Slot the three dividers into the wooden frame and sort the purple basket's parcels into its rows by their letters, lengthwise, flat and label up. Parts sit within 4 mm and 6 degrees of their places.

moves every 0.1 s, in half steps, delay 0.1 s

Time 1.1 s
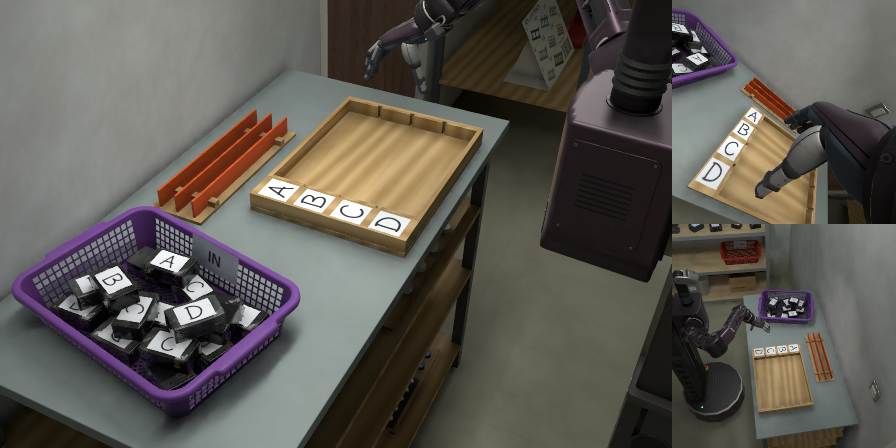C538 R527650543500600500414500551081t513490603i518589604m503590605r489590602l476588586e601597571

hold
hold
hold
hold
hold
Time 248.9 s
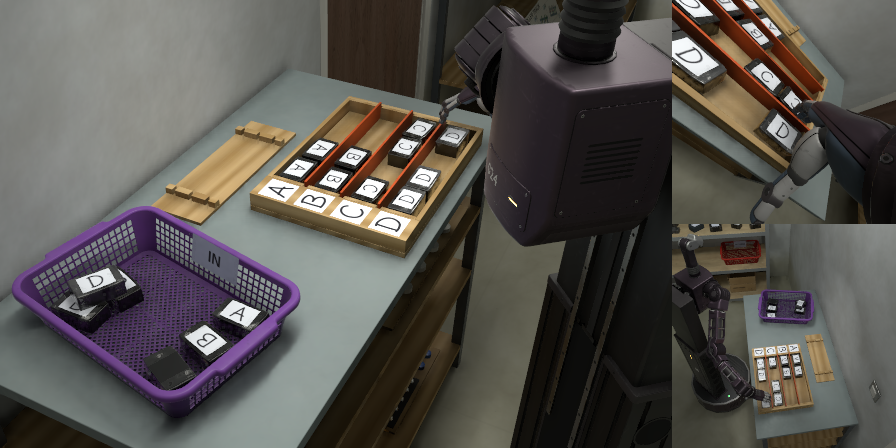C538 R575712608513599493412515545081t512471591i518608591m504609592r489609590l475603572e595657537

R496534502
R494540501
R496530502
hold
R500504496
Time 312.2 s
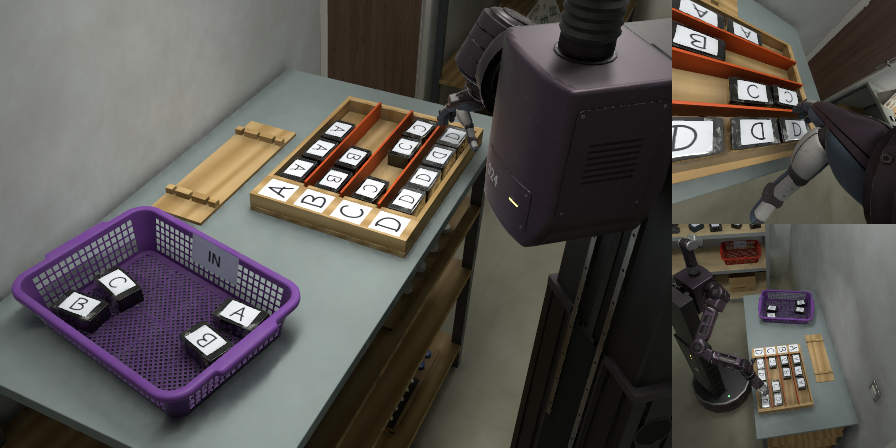C538 R565710594505599488459513591081t513471591i518608591m503609593r489609590l475603573e612648526

R528496543498434498500e467520529
R529496551500434498500e452522539
R525498551500438496500e442520550
R521498544500446498500e444506554
R517506532500460498500
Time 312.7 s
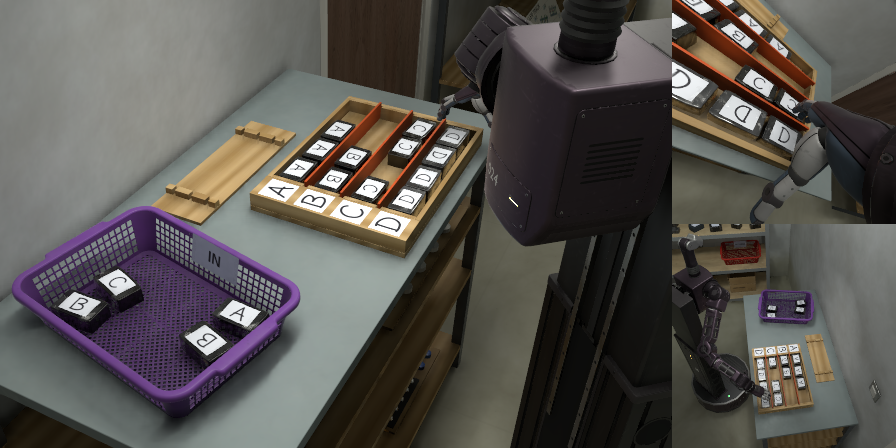C538 R573710606512599492418514555081t513471591i518608591m503609593r489609590l475603573e602652535

R512512519500474498500
R505510507500486498500
hold
hold
hold
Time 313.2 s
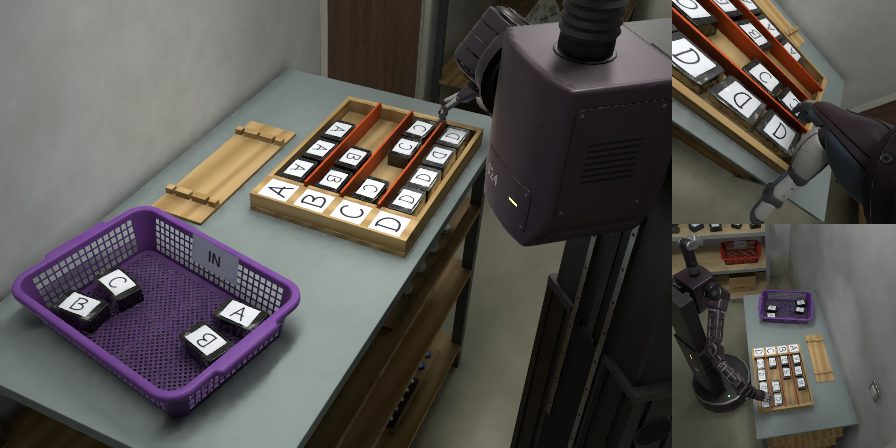C538 R574712609513599493412515545081t513471591i518608591m503609593r489609590l475603573e598652539

hold
R498520496502500498500
R499538494
R499544494
R500530496
R500516496
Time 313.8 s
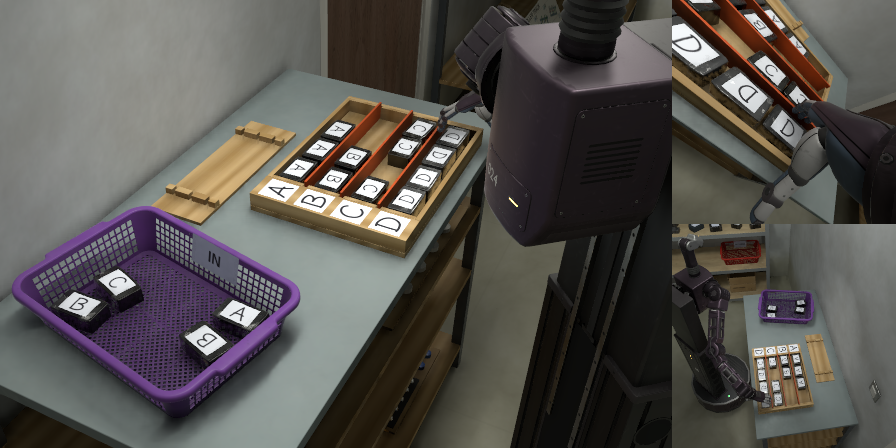C538 R574718608513599494412515545081t513471591i518608591m503609593r489609590l475603573e596654539

R500504496
R501500494
R503496494
R502494496
R500488498
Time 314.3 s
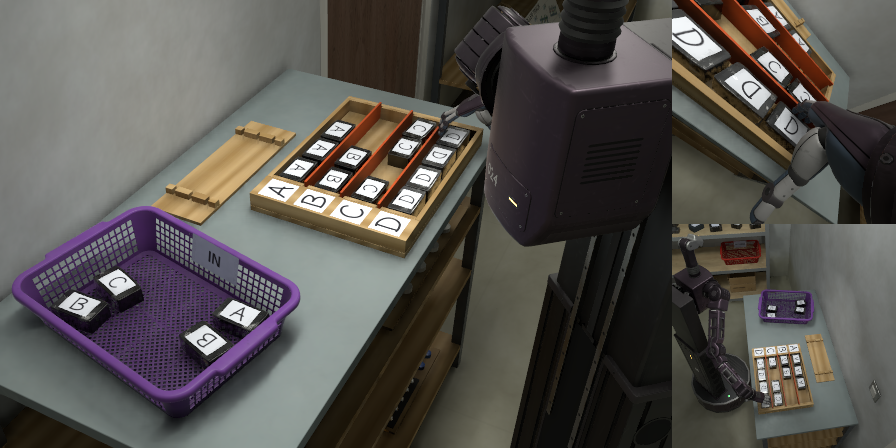C538 R575719608514599494412515545081t513471591i518608591m503609592r489609590l475603573e595655539

R498480498
R498472496
R498468496
R498468496
R498478498
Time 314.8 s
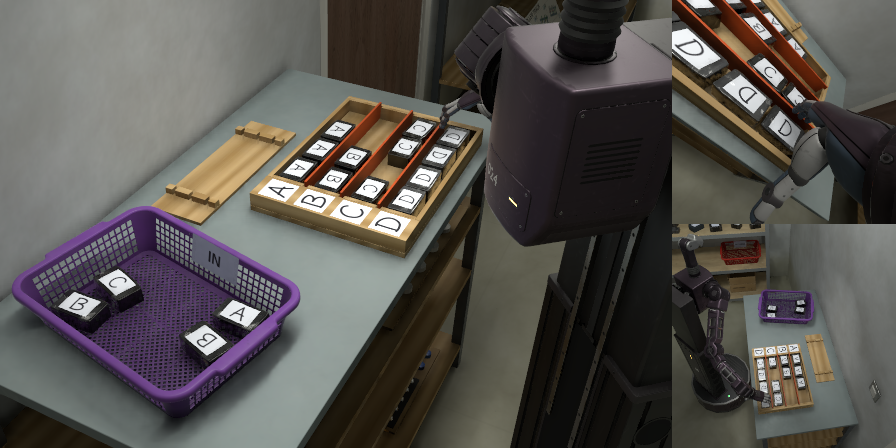C538 R575714608514599494412515545081t513471591i518608591m503609592r489609590l475603573e598653538

hold
hold
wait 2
R488498479
R474496457
R461496430
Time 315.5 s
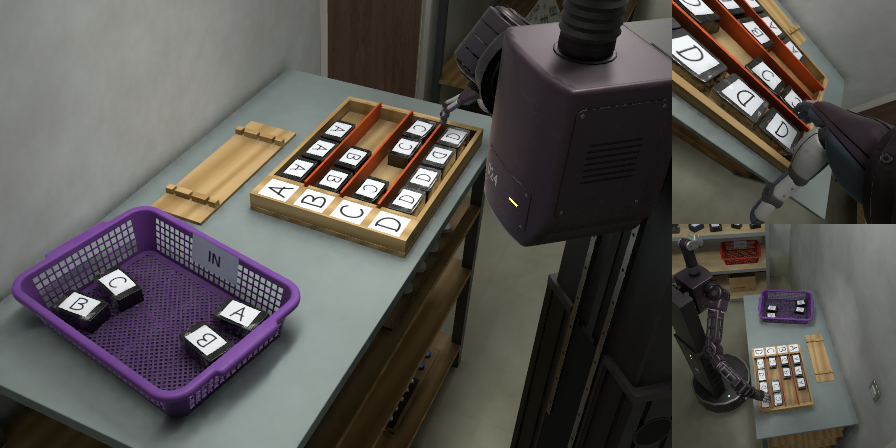C538 R575712607514599494412515545081t513471591i518608591m503609592r489609590l475603573e599652537

R453496415
R456496419
R464496438498500502500
R480498464
hold
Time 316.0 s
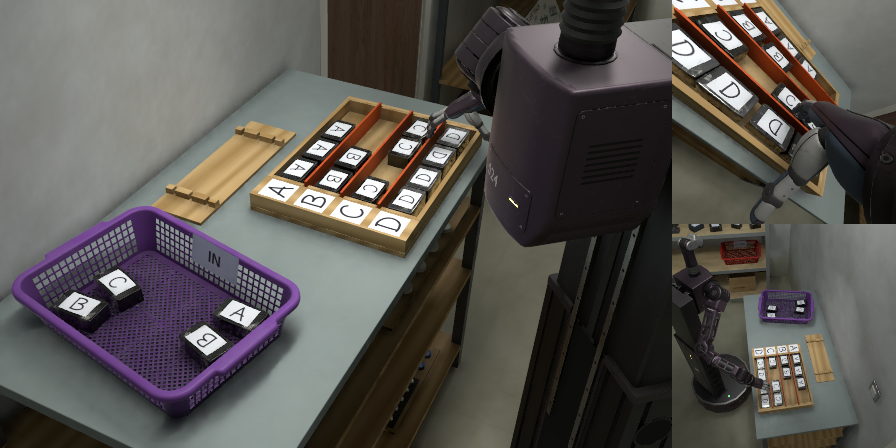C538 R566711591514599494412515545081t513471591i518608591m503609592r489609590l475603573e607656525

hold
R498498498
hold
hold
R498520498
R498538500
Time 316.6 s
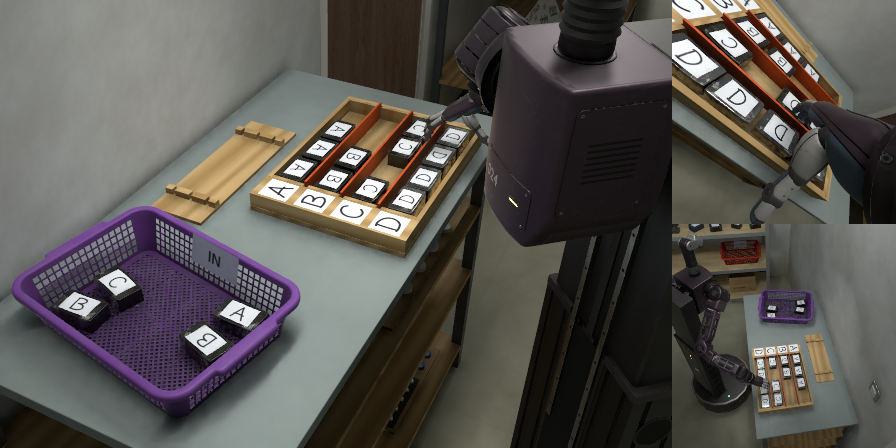C538 R565712589513599493412515545081t513471591i518608591m503609592r489609590l475603573e607657524

R498542500
R498530500
R500516496
R503506494
R505500494
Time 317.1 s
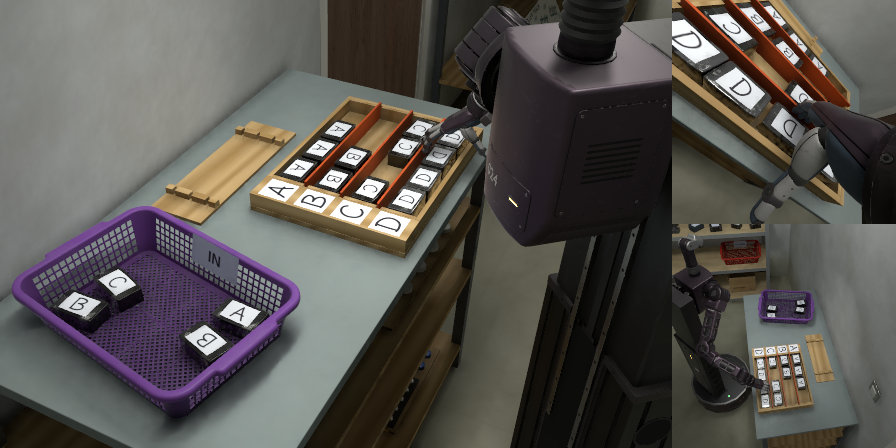C538 R565719589513599493412515545081t513471591i518608591m503609593r489609590l475603573e605660524

hold
R502494498
R500490498
R498480496
R498474496
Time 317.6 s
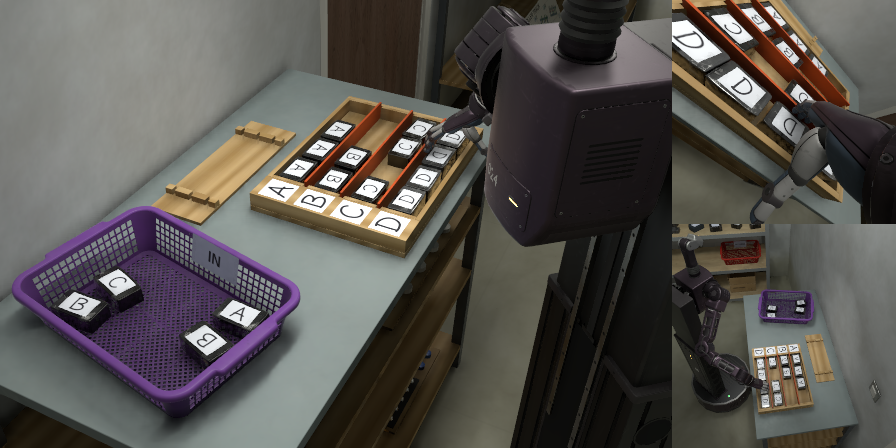C538 R565718589513599493412515545081t513471591i518608591m503609593r489609590l475603573e606659523

R498468498
R498468498
R498478498
hold
hold
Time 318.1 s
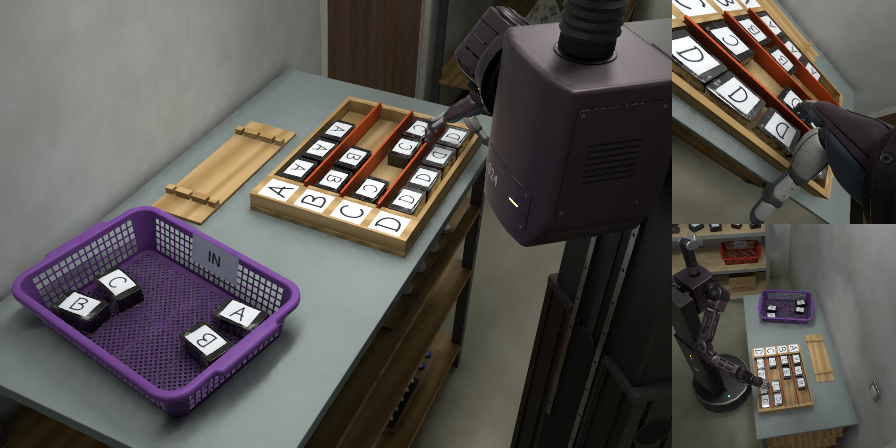C538 R565712589513599493412515545081t513471591i518608591m503609593r489609590l475603573e607657524

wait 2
R498476498t500507506i500488509m500488509r500488509l502490510
R498448498t500512509
R498414498t500511507i500488508m500488508r500488508l501495505
R498398496t500508504l500497502e521460510
R496406496t500503502i500498501m500499500
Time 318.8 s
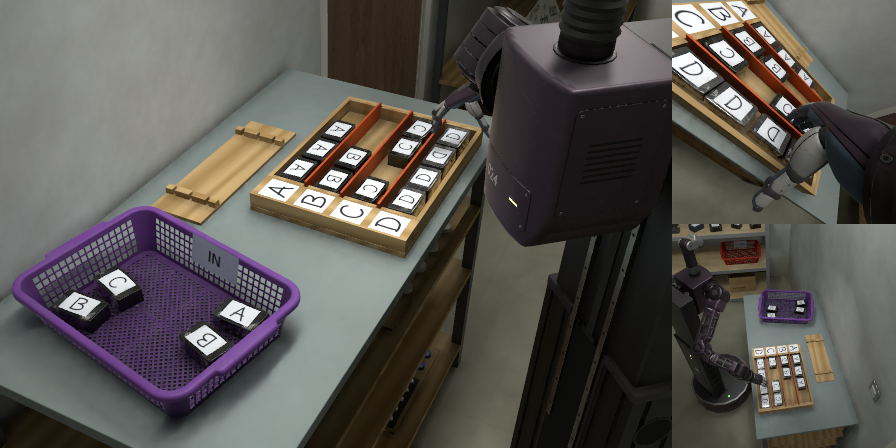C538 R565702589513599493412515545081t513481599i518596600m503596602r489596599l477594581e610653524

R496428496t500507502i500492503m500496501
R498458498t500496498i500500501m500500501
Rt500503501i500501500m500501500
Rt500498500m500501500
Rt500501500
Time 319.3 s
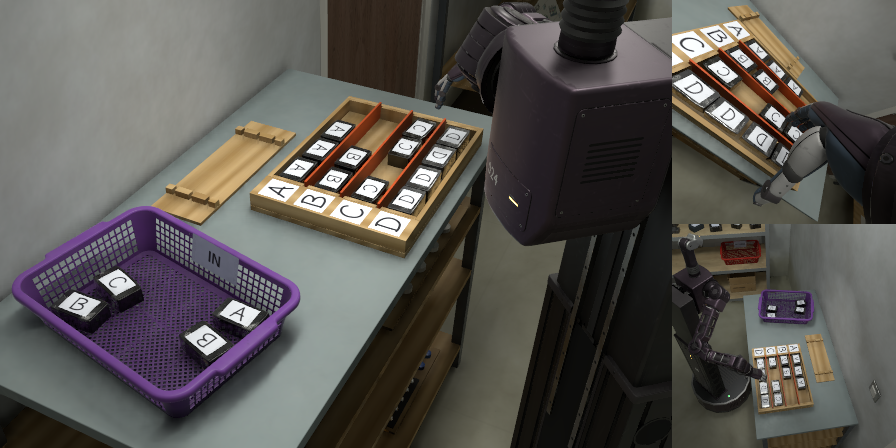C538 R565689589513599493412515545081t512485601i518594602m503595603r489595600l476592582e613647526

hold
R498504498e500506502
R498518498e500520502
R498534498e500536502
R498546498e498548502
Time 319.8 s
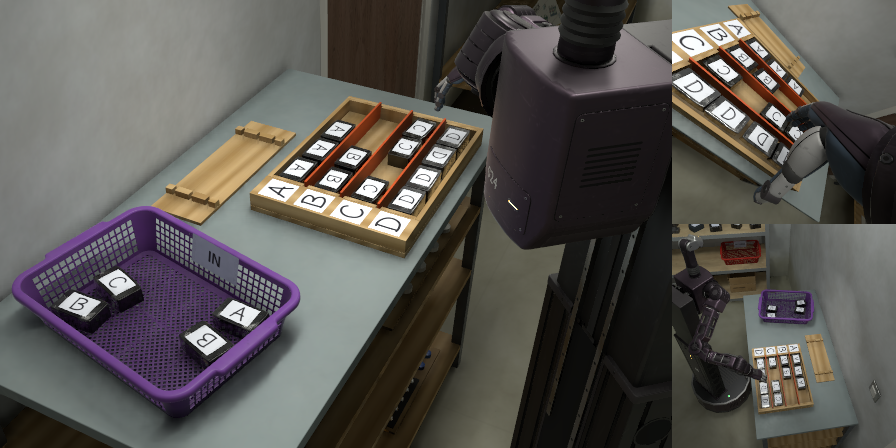C538 R565693589513599493412515545081t513485600i518594602m503595603r489595600l476592582e613650526

R498548498e498550502
R498538498e500540502
R498522496e500524502
hold
hold
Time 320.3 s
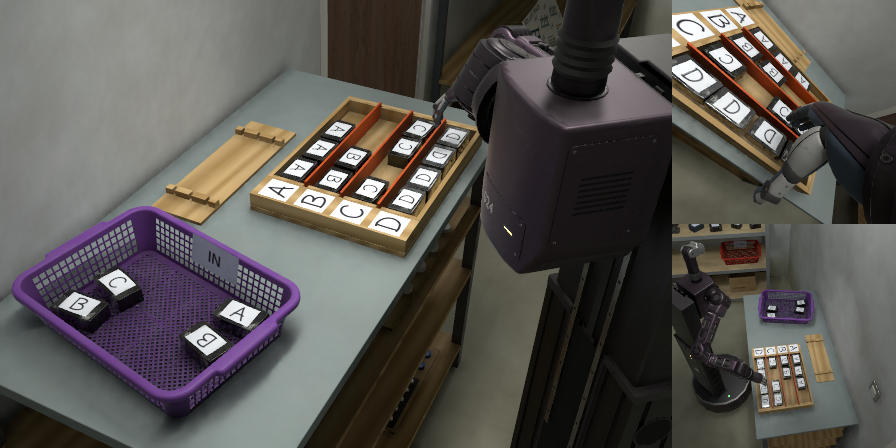C538 R565700589513599493412515545081t513485600i518594602m503595603r489595600l476592582e613658526

hold
hold
R484500482502488500500
R466500462502476500500
R443502434504458500500
R426502416504448502500
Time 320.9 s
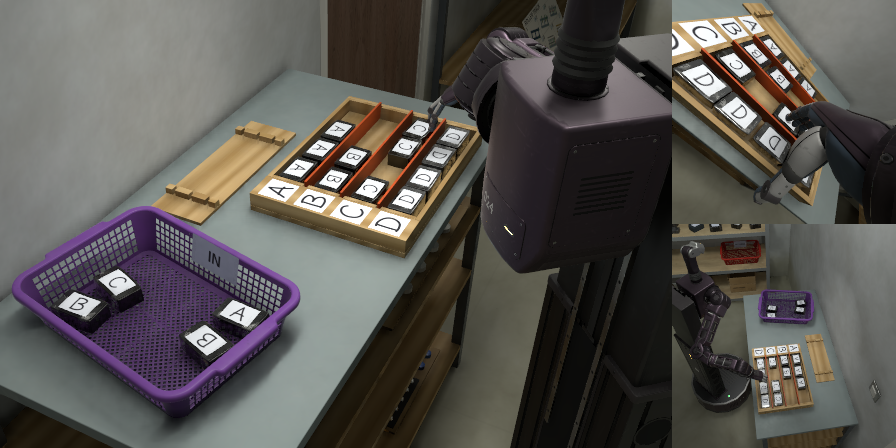C538 R562700585514599495408515536081t513485600i518594602m503595603r489595600l476592582e613658525

R414504402504438502500
R408504398504436502500e493500511
R407504394504432504500e490490523
R407504394502432504500
R407504394500432504500
